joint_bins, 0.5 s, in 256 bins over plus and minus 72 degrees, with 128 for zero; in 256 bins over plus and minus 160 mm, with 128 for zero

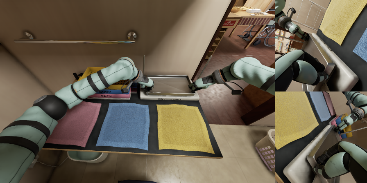R joints 76 76 -62 86 138 -63 -65, 613 -274 63, 34 1 -94, -2 100 0, 0, tips 13 35 103, 18 44 105, 3 44 105. L joints 80 34 -50 86 92 -71 -16, 611 -19 62, 34 0 -94, -1 100 -1, 0, tips 13 -37 104, 17 -46 105, 5 -46 106. Torso joints 129. Base. Head 3 32. Camera 233 3 470, 66 5 -75, 5 -100 -2

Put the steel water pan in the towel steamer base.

127 127 128 127 128 129 127 2 128 128 128 128 128 128 128 128 128 127 128 128 127 127 129 127 0 128 128 128 128 128 128 128 128 128 128 128 128 128 128 128
